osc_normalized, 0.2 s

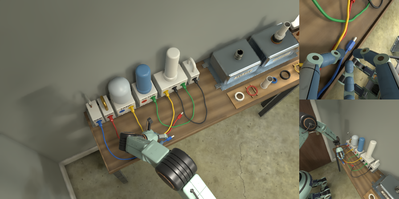R 444 21 56, -5 -63 -77, -94 -24 25, 18, tips 0 -17 147, 14 9 147, -15 9 146. Base. Camera 173 210 1414, 33 -16 -93, -44 -90 -1

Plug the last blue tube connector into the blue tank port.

[-0.012, 0.020, -0.037, 0.002, 0.027, -0.215, 0.74, 0.000, 0.000, 0.000, 0.000, 0.000, 0.000, 0.000, 0.000, 0.000, 0.000, 0.000, 0.000]
